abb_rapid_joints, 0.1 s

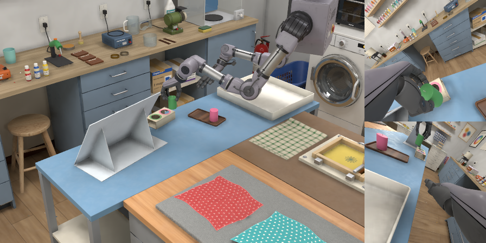R joints 21 -9 77 25 -78 -50, 539 -99 21, -9 9 -99, 60 80 2, 28, tips 55 104 74, 30 141 100, 5 153 101, -20 145 98, -44 122 86. L joints 23 13 89 17 -76 -6, 599 346 138, -1 0 -100, -99 10 1, 37, tips 14 -21 124, 23 -73 125, 5 -73 126, -12 -66 122, -32 -67 110. Torso joints 661. Base. Camera -384 2301 1212, 37 -79 -49, -90 -43 0
T_ROB_R: MoveAbsJ [20.7,-8.6,76.5,25.5,-77.9,-50.0], vmax, fine, tool0;
T_ROB_R: g_MoveTo 28.2;
T_ROB_R: Set_thumb [55.2,103.8,74.1];
T_ROB_R: Set_index [30.0,140.7,100.4];
T_ROB_R: Set_middle [5.0,153.3,101.4];
T_ROB_R: Set_ring [-20.1,145.0,97.7];
T_ROB_R: Set_little [-44.3,122.2,85.5];
T_ROB_L: MoveAbsJ [23.2,13.4,89.3,17.3,-76.0,-5.7], vmax, fine, tool0;
T_ROB_L: g_MoveTo 37.0;
T_ROB_L: Set_thumb [14.5,-21.1,124.2];
T_ROB_L: Set_index [22.8,-73.2,125.5];
T_ROB_L: Set_middle [5.0,-73.0,125.5];
T_ROB_L: Set_ring [-12.5,-66.3,121.7];
T_ROB_L: Set_little [-32.3,-67.1,109.5];
Set_torso [660.6];
Set_base [0.0,0.0,0.0];

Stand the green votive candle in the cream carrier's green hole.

T_ROB_R: g_MoveTo 28.3;
T_ROB_R: Set_thumb [55.8,103.6,74.7];
T_ROB_R: Set_index [30.2,143.5,96.3];
T_ROB_R: Set_middle [5.0,153.7,101.0];
T_ROB_R: Set_ring [-20.1,144.2,97.2];
T_ROB_R: Set_little [-44.3,122.3,85.1];
T_ROB_L: MoveAbsJ [30.0,16.1,76.5,20.7,-70.5,-10.0], vmax, fine, tool0;
T_ROB_L: g_MoveTo 22.2;
T_ROB_L: Set_thumb [15.8,-35.4,121.2];
T_ROB_L: Set_index [21.9,-65.5,124.2];
T_ROB_L: Set_middle [5.0,-66.2,123.5];
T_ROB_L: Set_ring [-12.9,-66.2,121.7];
T_ROB_L: Set_little [-32.1,-67.0,109.5];
Set_base [0.0,0.1,0.0];
